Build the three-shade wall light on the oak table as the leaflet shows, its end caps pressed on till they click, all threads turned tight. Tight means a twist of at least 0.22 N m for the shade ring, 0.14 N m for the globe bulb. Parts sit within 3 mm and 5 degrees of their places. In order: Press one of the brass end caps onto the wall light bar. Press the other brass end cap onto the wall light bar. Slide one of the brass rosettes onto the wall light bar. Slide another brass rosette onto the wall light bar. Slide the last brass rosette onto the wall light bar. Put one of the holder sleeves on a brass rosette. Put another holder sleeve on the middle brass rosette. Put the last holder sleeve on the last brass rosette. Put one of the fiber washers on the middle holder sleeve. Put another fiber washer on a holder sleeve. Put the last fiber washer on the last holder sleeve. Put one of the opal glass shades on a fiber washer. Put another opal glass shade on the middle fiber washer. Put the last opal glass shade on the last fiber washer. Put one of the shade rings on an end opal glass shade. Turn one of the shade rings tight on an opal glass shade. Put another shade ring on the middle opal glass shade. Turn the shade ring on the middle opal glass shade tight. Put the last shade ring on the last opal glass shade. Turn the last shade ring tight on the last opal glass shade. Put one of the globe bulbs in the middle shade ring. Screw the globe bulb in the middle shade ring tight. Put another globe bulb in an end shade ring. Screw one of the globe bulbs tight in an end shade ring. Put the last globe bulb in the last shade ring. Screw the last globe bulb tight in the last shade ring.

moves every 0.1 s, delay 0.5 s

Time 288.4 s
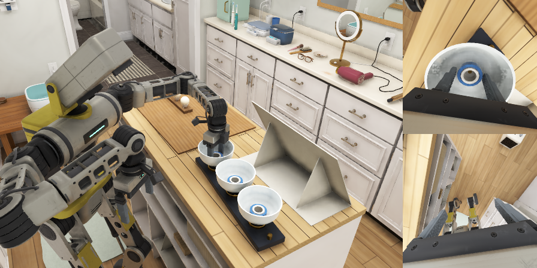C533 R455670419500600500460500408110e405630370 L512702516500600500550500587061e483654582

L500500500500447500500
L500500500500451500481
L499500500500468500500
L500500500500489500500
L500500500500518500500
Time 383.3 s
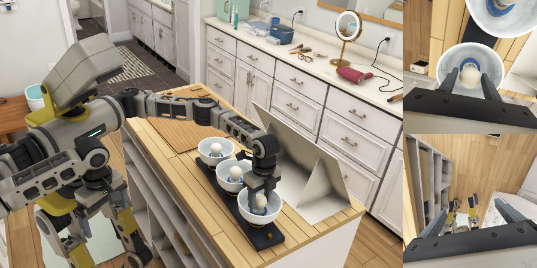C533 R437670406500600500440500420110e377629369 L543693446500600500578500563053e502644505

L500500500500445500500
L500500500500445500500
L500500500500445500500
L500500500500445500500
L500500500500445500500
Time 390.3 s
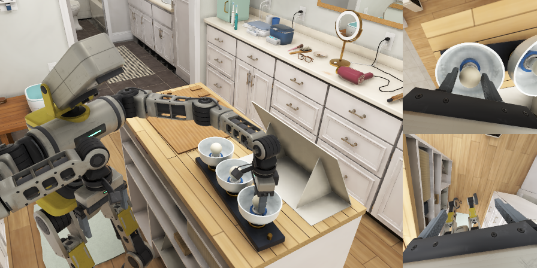C533 R437670406500600500440500420110e377629369 L543694446500600500484500599053e502644504

L500500500500554500500
L500500500500554500500
L500500500500554500500
L500500500500554500500
L500500500500554500500
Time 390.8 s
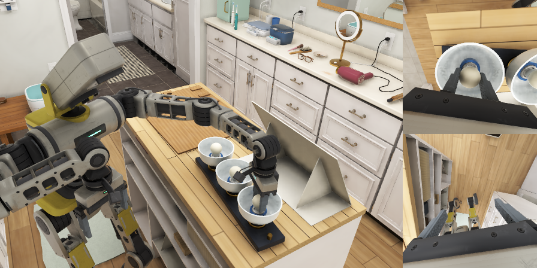C533 R437670406500600500440500420110e377629369 L543694446500600500486500599042e502644504

L500500500500554500500
L500500500500554500500
L500500499500554500500
L500500499500555500500
L499500499499555500500
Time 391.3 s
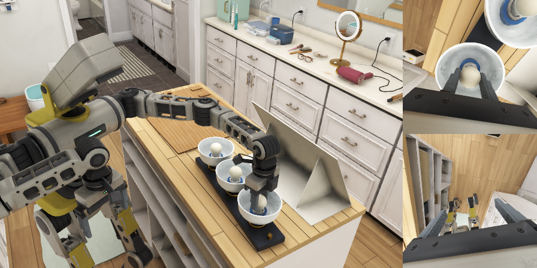C533 R437670406500600500440500420110e377629369 L543694446500600500577500564042e502644505

L499500500500554500500
L499500500500554500500
L499500500500554500500
L499500500500554500500
L499500500500551500500
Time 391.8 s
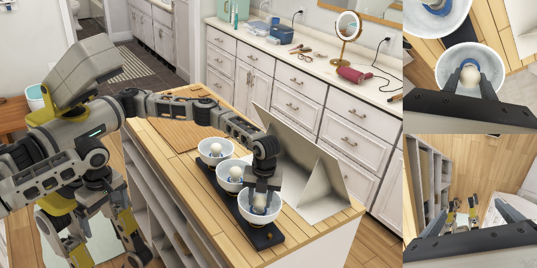C533 R437670406500600500440500420110e377629369 L544694446500600500595500468042e502644505

L499500500500535500500
hold
hold
hold
L500500500500503500510
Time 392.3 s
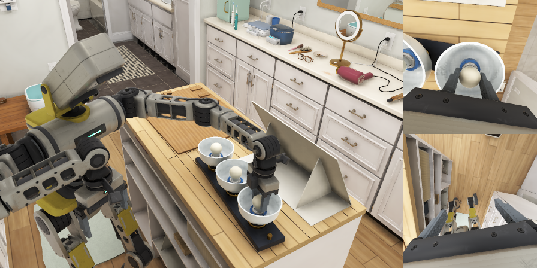C533 R437670406500600500440500420110e377629369 L544694446500600500526500403044e502645505

hold
hold
hold
hold
hold
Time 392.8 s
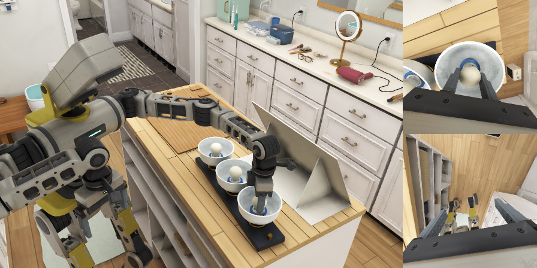C533 R437670406500600500440500420110e377629369 L543694446500600500498500400043e502645505

L500491500
L499479501
L496468502
L492462506500500500540
L484462513500500501540
L476464519500500501540
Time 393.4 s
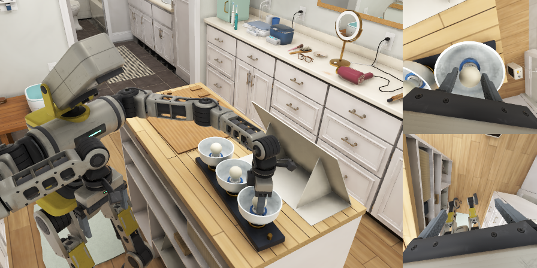C533 R437670406500600500440500420110e377629369 L543694445500600500495500400053e502645505

L471467522501500500511
L470468522e501482532
L472471521e498477529
L475475519e495476525
L481481514e496484516
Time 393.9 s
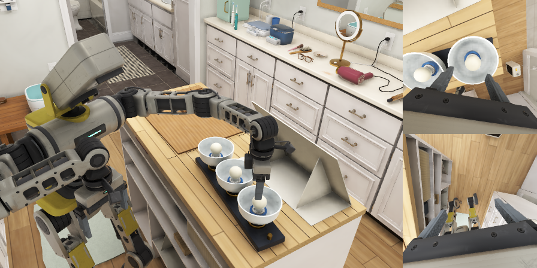C533 R437670406500600500440500420110e377629369 L540678448500600499495499400089e503637509

L488487509e497490510
L494494504e498494505
Le499497501
hold
hold
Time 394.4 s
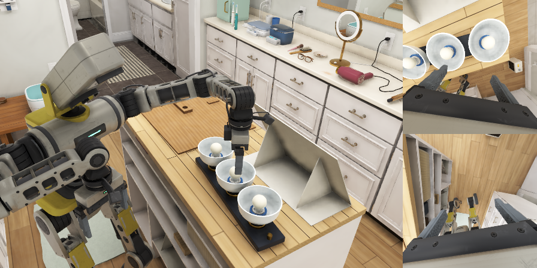C533 R437670406500600500440500420110e377629369 L525661460501600500495500400100e503627526

hold
hold
hold
hold
hold
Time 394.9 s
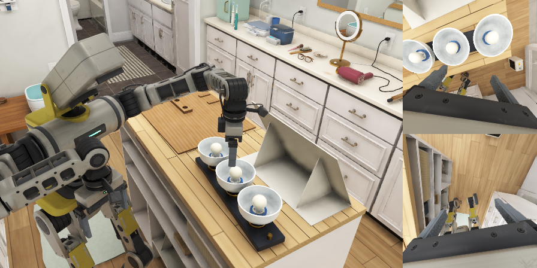C533 R437670406500600500440500420110e377629369 L521658462500600500495500400100e502624528

hold
hold
hold
hold
hold
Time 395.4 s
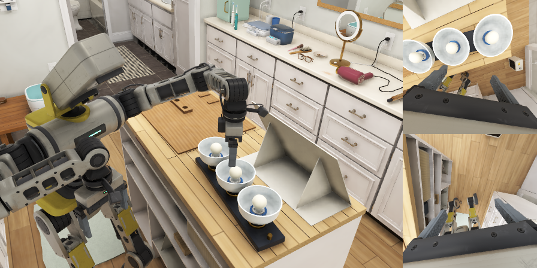C533 R437670406500600500440500420110e377629369 L521658462500600500495500400100e502624528

done
